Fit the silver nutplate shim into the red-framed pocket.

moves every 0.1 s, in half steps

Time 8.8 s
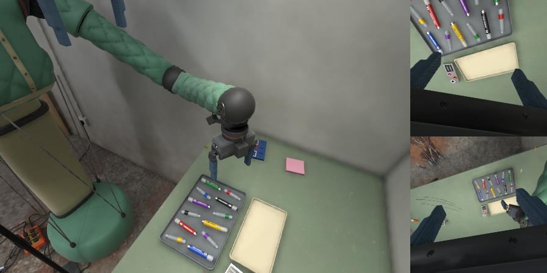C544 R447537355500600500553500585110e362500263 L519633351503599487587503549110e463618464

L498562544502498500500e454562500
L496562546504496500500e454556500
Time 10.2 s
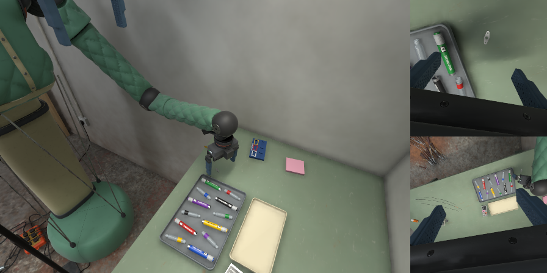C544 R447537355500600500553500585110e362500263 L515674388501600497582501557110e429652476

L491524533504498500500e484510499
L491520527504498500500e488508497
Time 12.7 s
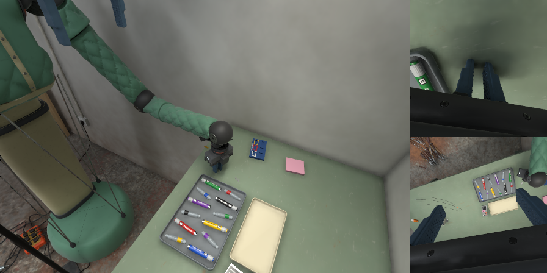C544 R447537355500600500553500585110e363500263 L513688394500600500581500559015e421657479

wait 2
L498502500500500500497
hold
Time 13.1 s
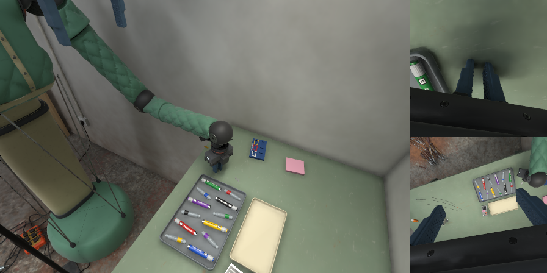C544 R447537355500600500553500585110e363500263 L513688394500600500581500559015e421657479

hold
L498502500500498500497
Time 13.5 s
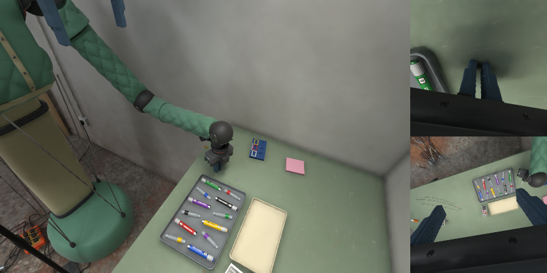C544 R447537355500600500553500585110e363500263 L513688394500600500580500560009e421657478

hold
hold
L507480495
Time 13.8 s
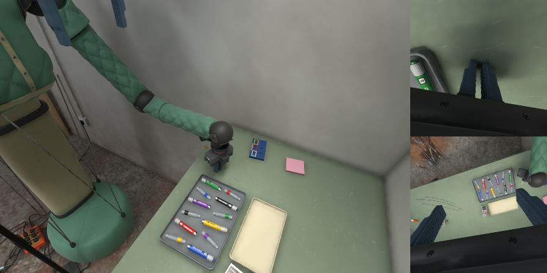C544 R447537355500600500553500585110e363500263 L513688394500600500580500560009e421657478

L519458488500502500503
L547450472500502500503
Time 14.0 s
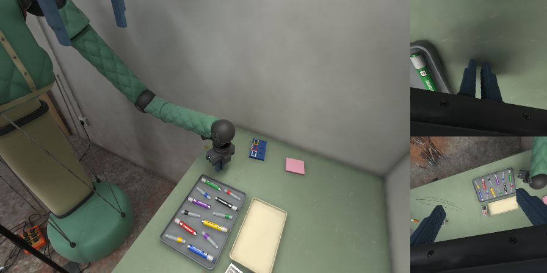C544 R447537355500600500553500585110e363500263 L515684393500600500581500559009e424655477

L566464460500502500506
L568482458
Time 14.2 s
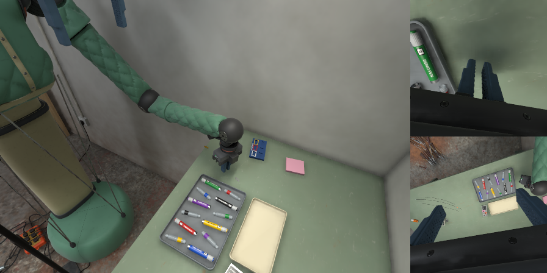C544 R447537355500600500553500585110e363500263 L523681389499600500581501559012e430651471

L559496465500502498500
L540506478
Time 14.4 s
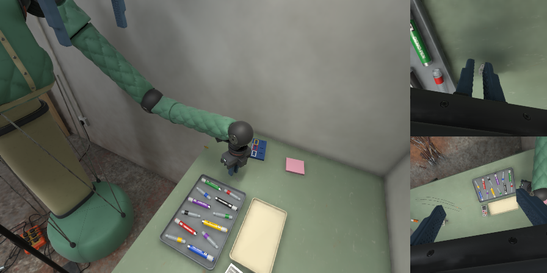C544 R447537354500600500553500585110e363500263 L530681385499600500581500558015e435648466

L526508484
L509504493
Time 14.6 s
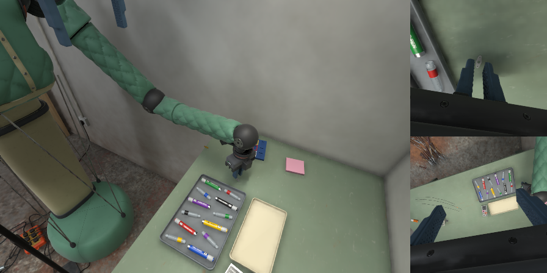C544 R447537354500600500553500585110e363500263 L533682383500600500582500558015e437646464

L500498498
hold
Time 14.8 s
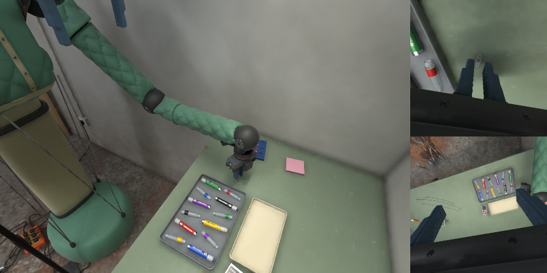C544 R447537355500600500553500585110e362500263 L533683383500600500582500558015e437646463

hold
hold
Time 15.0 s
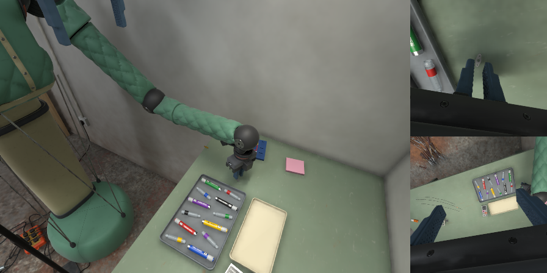C544 R447537355500600500553500585110e362500263 L533683383500600500582500558015e437646463

hold
L496494500
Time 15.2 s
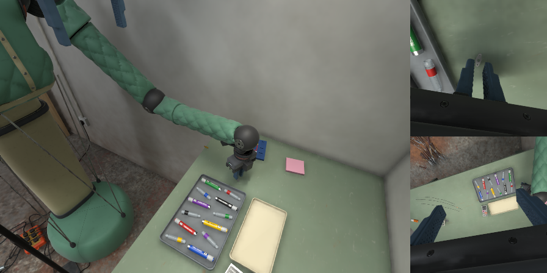C544 R447537354500600500553500585110e362500263 L533683383500600500582500558015e437646463

L496492500
L496492500
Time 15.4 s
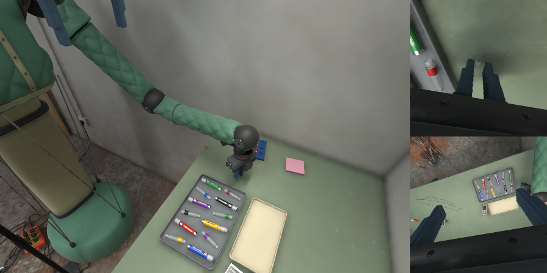C544 R447537354500600500553500585110e362500263 L533682382500600500582500558015e437646463

hold
hold
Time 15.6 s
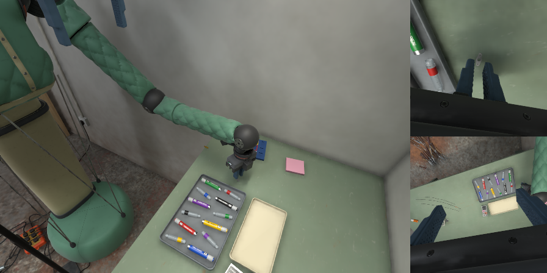C544 R447537355500600500553500585110e362500263 L533682382500600500582500558015e437646463

hold
L498512500
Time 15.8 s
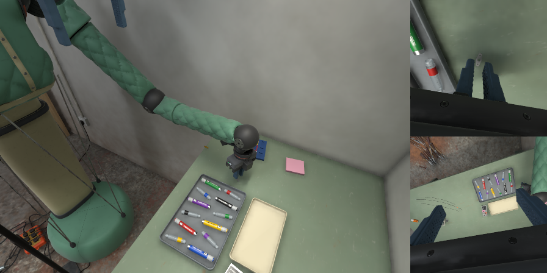C544 R447537355500600500553500585110e362500263 L533682382500600500582500558015e437646463

L498526500
L496524500
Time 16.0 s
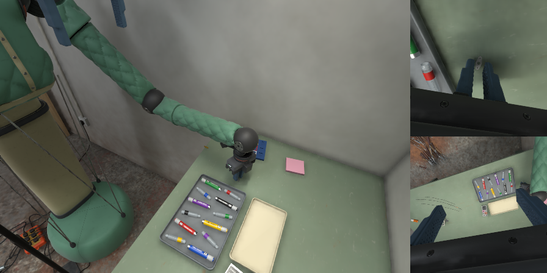C544 R447537355500600500553500585110e362500263 L533686382500600500582500558015e436646463

L496514500
L498508500
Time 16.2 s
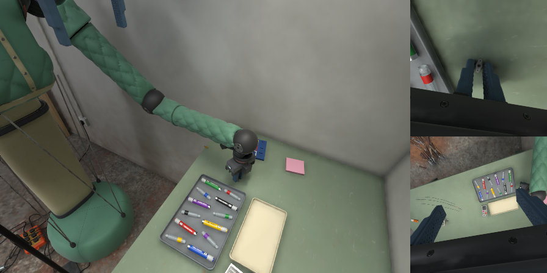C544 R447537355500600500553500585110e362500263 L533687382500600500582500558015e436647463

L498506500
L498502500
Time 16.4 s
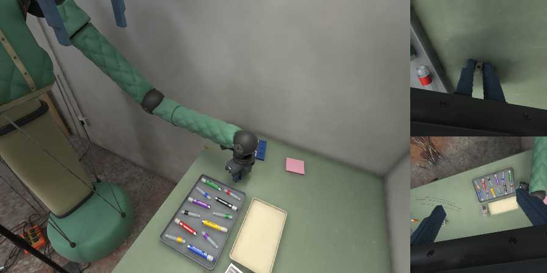C544 R447537355500600500553500585110e362500263 L533688383500600500582500558015e436647463

L496500500
L496500500500502500497
hold
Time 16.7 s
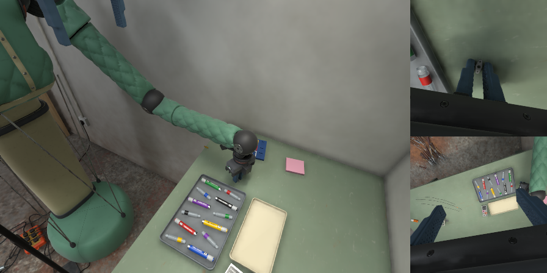C544 R447537355500600500553500585110e362500263 L533688382500600500582500557015e436647463

L496500500500500500500
L498500500500500500497
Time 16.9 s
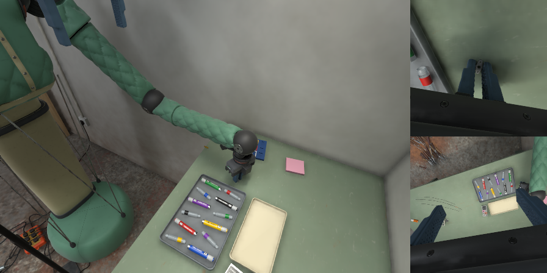C544 R447537355500600500553500585110e363500263 L533688382500600500582500557012e436647463

hold
hold
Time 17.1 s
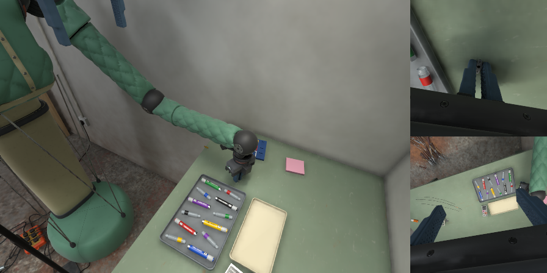C544 R447537355500600500553500585110e363500263 L533688382500600500582500557009e436647463

hold
hold
L500492502500494500500
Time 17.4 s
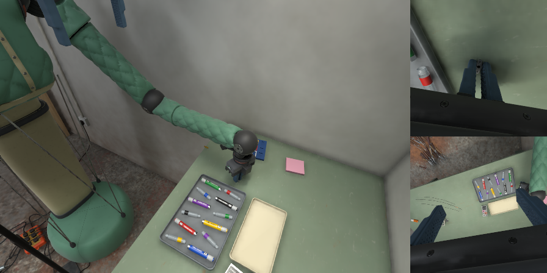C544 R447537355500600500553500585110e363500263 L533688383500600500582500558009e436647463

L501484506500486500500
L503476512500476500500
